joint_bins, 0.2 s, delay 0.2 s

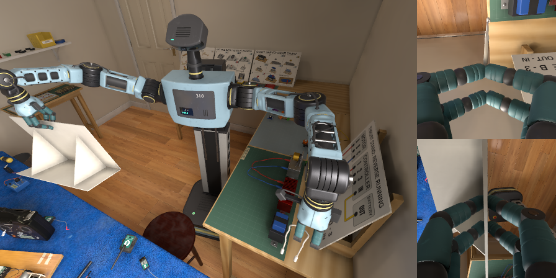R joints 150 63 -141 62 -74 115 -10, 405 -549 391, -17 0 -99, -99 0 17, 0, tips 19 -6 130, 19 6 130, -19 6 130, -19 -6 130. L joints 111 57 -109 64 97 -93 -11, 548 461 265, 2 7 -100, -96 28 0, 0, tips 19 5 110, 19 -7 110, -19 -5 112, -19 6 111. Torso joints 720. Base. Camera 853 318 800, -74 -27 -62, -28 96 -8

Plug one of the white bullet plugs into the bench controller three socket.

128 128 128 128 128 128 128 0 128 128 128 128 128 128 128 128 128 128 128 128 129 130 130 148 129 126 171 1 128 128 128 128 128 128 128 128 128 128 128 128 128 128 128 128
